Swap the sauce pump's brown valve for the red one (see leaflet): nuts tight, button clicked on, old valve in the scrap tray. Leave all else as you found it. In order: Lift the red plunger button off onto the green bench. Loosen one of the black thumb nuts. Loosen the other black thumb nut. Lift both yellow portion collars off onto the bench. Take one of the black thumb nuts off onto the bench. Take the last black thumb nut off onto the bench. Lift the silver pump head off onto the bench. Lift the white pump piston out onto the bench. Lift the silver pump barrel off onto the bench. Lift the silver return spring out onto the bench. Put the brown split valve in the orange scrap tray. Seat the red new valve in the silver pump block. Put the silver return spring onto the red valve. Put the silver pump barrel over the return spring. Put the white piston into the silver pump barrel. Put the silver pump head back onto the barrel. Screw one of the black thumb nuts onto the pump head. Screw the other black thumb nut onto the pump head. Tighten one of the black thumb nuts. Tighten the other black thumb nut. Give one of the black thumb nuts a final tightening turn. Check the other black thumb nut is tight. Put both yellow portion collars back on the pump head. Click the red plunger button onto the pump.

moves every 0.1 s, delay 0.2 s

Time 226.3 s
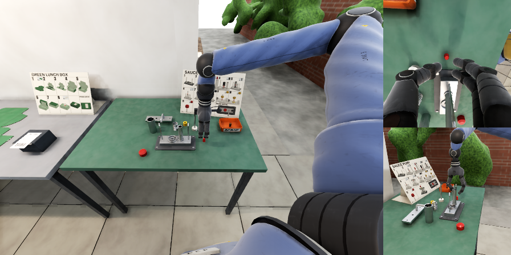C543 R520638387500600496499496400024t500476676i515522678m485522678e621520372

R503520498e501510502
R501521498
R500515498
R499506499
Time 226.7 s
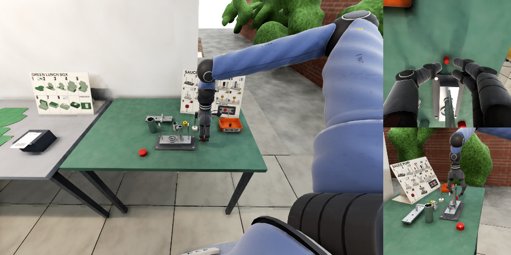C543 R521645387500600495499495400024t500476676i515522678m485522678e621522372

R499502499
hold
hold
hold
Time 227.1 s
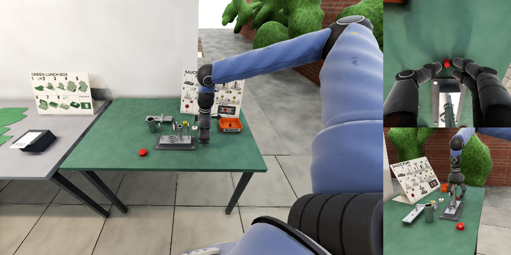C543 R521649387500600496499496400024t500476676i515522678m485522678e620525373

hold
Rt500505500i500495500m500495500
hold
Ri500494500m500495500
Rt500505500i500494500m500495500
Ri500495500m500495500
Rt500505500i500494500m500495500
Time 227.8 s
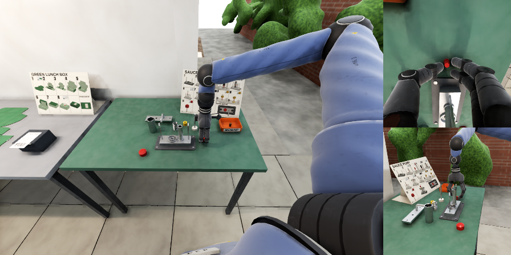C543 R521649387500600496499496400015t500481676i515518678m485518678e620525373

Rt500505500i500494500m500495500
Rt500499500i500499500m500495500
Rt500499500i500500499m500495500
Rt500504498i500496498m500499499
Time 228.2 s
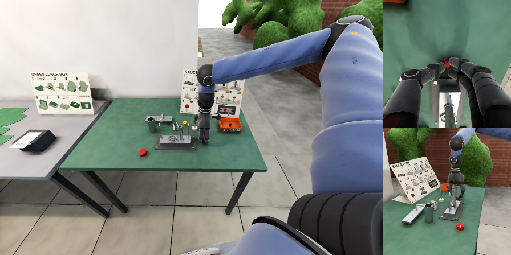C543 R521649387500600496499496400005t500485677i515513679m485512678e620525373

Rt500508497i500493498m500498498
Rt500510496i500491497m500497497
Rt500508497
R499494498t500506498i500492497m500499500
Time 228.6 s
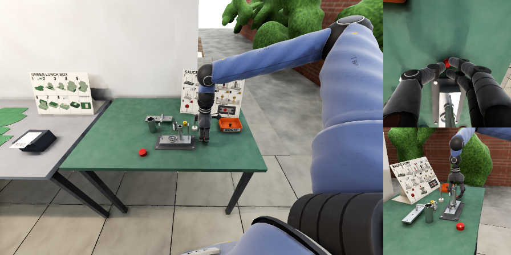C543 R521649387500600496499496400002t500486676i515513679m485508677e620525373

R499486498t500503499i500493497m500502501
R499474499t500502500i500494498
R498461498m500502501e503480492
R494454498t500503499
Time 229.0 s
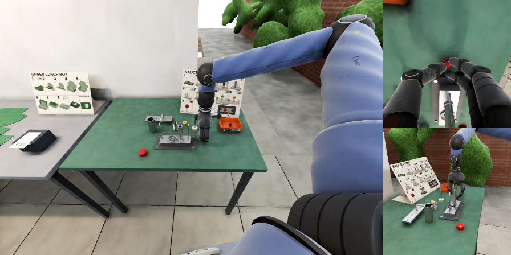C543 R521646387500600496499496400000t500487676i515513679m485507676e621524373

R490451498t500505498i500494498
R486453498t500506498i500493498m500499500
R481454498t500506497i500492497m500498499e486475497
R476458498t500506497i500491497e478465496
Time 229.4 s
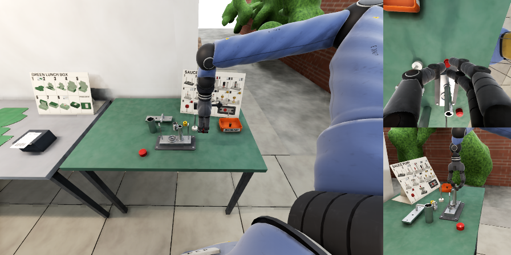C543 R519627387499600496500496400002t500486677i515513679m485508677e621514369

R468461497t500507497i500490496m500498499e468451493
R462469496t500505498i500491497m500499500e461454494
R456480495i500492497e459472502
R455496496t500502499i500494497m500502501e460492511
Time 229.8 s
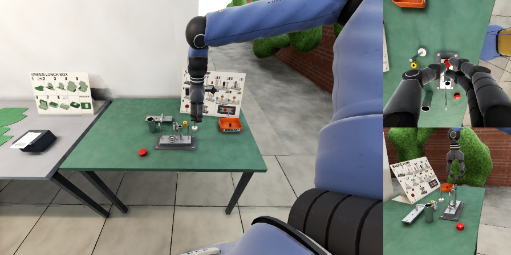C543 R508609386500600496499496400000t500487676i515513679m485507676e611498367

R457511497e460504516
R461523497t500504499i500493497e463512517
R468532496m500500499e468518518
R475539496t500506498i500492498m500499500e474523518
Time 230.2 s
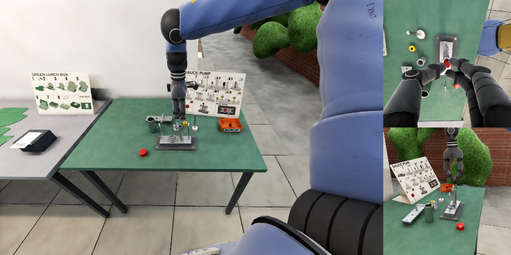C543 R489607385500600495499495400001t500486676i515513679m485507677e592490370

R482544497t500507497i500492497m500498499
R489543497i500491496e489535518
R495539498e495535516
R498529499
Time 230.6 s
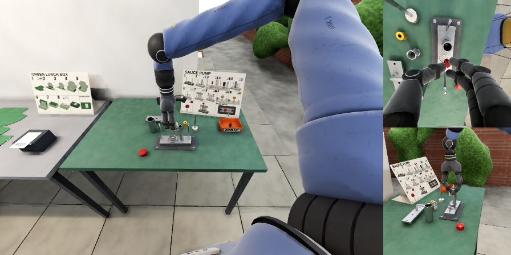C543 R477624384501600495499495400000t500487676i515513679m485507676e578498378

R499514499
R500504498t500505498i500491497
Rt500503499i500493498m500502501
Rt500502499i500494498m500503501
